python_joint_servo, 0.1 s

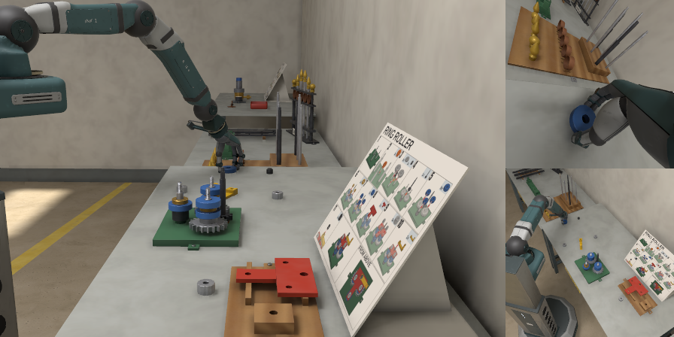R joints 0 77 67 -1 0, 750 13 15, 0 0 -100, 100 -1 0, 53, tips 15 8 124, 24 76 126, 7 78 126. Torso joints 769. Base. Camera -470 -1297 437, 69 68 -23, 70 -71 1
arm.servo_j([0.003, 1.352, 1.166, -0.019, 0.003])
arm.gripper.move(0.053)
arm.move_thumb(0.015, 0.008, 0.124)
arm.move_index(0.024, 0.076, 0.126)
arm.move_middle(0.007, 0.078, 0.126)
torso.move(0.769)
base.move(0.000, 0.000, 0.000)

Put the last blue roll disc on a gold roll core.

arm.servo_j([0.003, 1.351, 1.167, -0.020, 0.003])
arm.gripper.move(0.042)
arm.move_thumb(0.015, 0.018, 0.124)
arm.move_index(0.024, 0.072, 0.125)
arm.move_middle(0.006, 0.071, 0.124)
